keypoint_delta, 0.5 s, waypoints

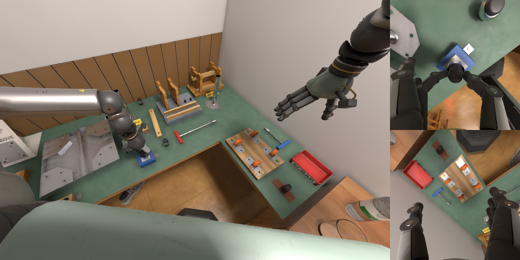R 363 314 311, 0 100 0, -99 0 12, 126, tips 0 -75 145, 23 74 147, 0 74 147, -23 74 147. L -262 578 307, 0 100 0, 93 0 -36, 27, tips 0 24 145, 23 -81 144, 0 -21 147, -23 -77 145. Base. Camera 659, 0 79 61, 100 0 0

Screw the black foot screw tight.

R500500500i500500500m500500500r500500500 L500500501499499560504499439t500505500i500481487m500492500r500480488 B500500500
